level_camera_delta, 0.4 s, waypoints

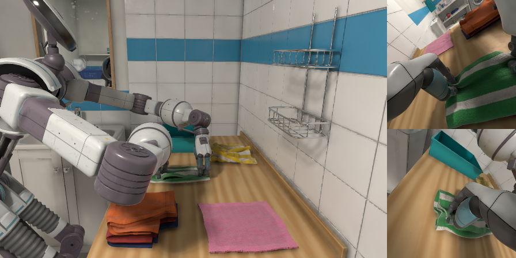R -148 515 1126, 1 100 1, 20 -1 98, 5, tips 20 44 153, 30 70 155, 6 70 154. L 42 515 1144, 1 100 -2, -24 2 97, 2, tips 23 -42 153, 31 -65 155, 5 -62 154. Base. Camera 543, 0 26 96, 100 -1 0

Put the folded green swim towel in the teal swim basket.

R500488500500500500495t504525490i499482493m501492497 L500489503502500501498t501473491i498518493m501510495 B499500500
